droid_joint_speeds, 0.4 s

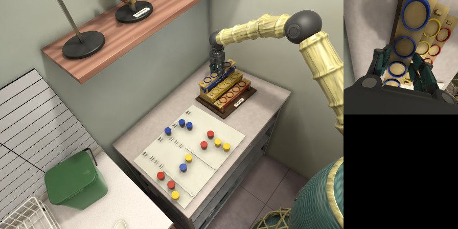R joints 132 18 -3 72 -13 -59 90, 883 -460 181, -1 -2 -100, -99 15 0, 53. Torso joints 661. Base. Camera 274 438 1123, 51 -38 -77, -74 -65 -16

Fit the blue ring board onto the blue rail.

[-0.01, 0.00, -0.01, 0.02, 0.00, 0.04, 0.00, 0.58, 0.000, 0.000, 0.000, 0.000]
